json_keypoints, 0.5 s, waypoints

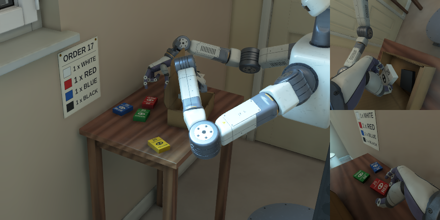R 677 90 73, -30 53 -79, 87 49 0, 46, tips 15 5 124, 15 88 125, 6 44 74, -10 40 66, -22 39 59. L 482 150 106, 42 -13 -90, 30 95 1, 30, tips 15 -15 124, 15 -76 126, 6 -45 63, -10 -42 56, -22 -42 51. Base. Camera -253 1604 927, 44 -76 -48, -86 -51 2
{"right": {"points": [713.3, 26.4, 167.9, 648.6, 74.5, 73.1, 706.0, 106.5, 73.0], "thumb": [15.2, 5.0, 124.1], "index": [15.4, 87.9, 124.9], "middle": [6.2, 43.6, 74.1], "ring": [-9.7, 40.2, 65.9], "little": [-21.6, 39.0, 59.4]}, "left": {"points": [431.9, 165.6, 213.6, 489.8, 174.2, 105.9, 475.0, 126.6, 105.6], "thumb": [14.6, -15.4, 124.4], "index": [15.4, -75.5, 125.6], "middle": [6.4, -44.8, 63.1], "ring": [-9.9, -42.1, 56.0], "little": [-21.8, -42.2, 51.0]}, "base": [0.0, 0.0, 0.000]}

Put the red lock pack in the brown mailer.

{"right": {"points": [721.9, 59.6, 150.0, 657.2, 110.9, 56.8, 715.3, 141.9, 56.9], "thumb": [15.3, 4.9, 124.1], "middle": [6.3, 43.7, 74.4], "ring": [-9.7, 40.4, 66.2], "little": [-21.2, 39.1, 59.8]}, "left": {"points": [450.9, 100.4, 208.8, 507.6, 107.8, 101.9, 501.5, 73.9, 101.8], "thumb": [15.6, -30.8, 122.3], "index": [16.8, -60.8, 123.2], "middle": [6.4, -44.3, 63.7], "ring": [-10.0, -42.3, 55.9], "little": [-21.3, -41.8, 51.3]}}
